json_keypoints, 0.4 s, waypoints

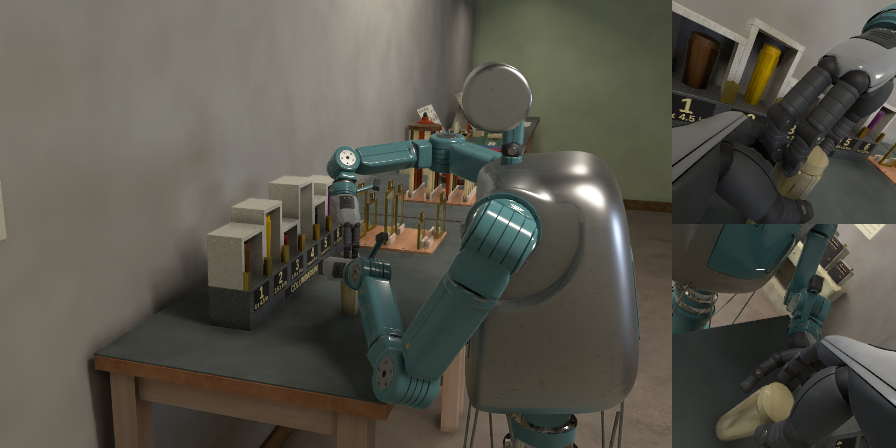R 463 -195 137, 0 0 -100, -36 93 0, 53, tips 15 13 125, 22 80 126, 4 81 126. L 463 -188 98, 0 -93 -38, -100 0 0, 52, tips 15 -13 124, 21 -80 126, 4 -80 125. Base. Camera -9 1319 612, 31 -92 -25, -95 -32 1
{"right": {"points": [463.0, -194.5, 257.0, 475.9, -228.4, 137.0, 450.0, -160.7, 137.0], "thumb": [15.0, 13.0, 124.6], "index": [21.5, 80.5, 125.5], "middle": [4.2, 80.5, 125.7]}, "left": {"points": [463.5, -77.5, 143.5, 427.6, -188.4, 98.0, 499.1, -188.6, 98.0], "thumb": [14.8, -13.4, 124.3], "index": [21.3, -79.7, 125.7], "middle": [4.4, -80.0, 125.2]}, "base": [0.0, 0.0, 0.000]}

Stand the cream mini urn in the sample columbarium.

{"right": {"points": [463.1, -194.3, 256.6, 473.0, -221.7, 136.6, 453.1, -167.2, 136.5], "thumb": [15.1, 21.0, 124.7], "index": [21.5, 73.2, 125.6], "middle": [4.2, 71.8, 125.7]}, "left": {"points": [463.2, -78.4, 143.5, 433.8, -189.3, 97.9, 492.4, -189.4, 97.9], "thumb": [14.9, -19.8, 124.4], "index": [21.3, -71.5, 125.8], "middle": [4.5, -72.7, 125.2]}}
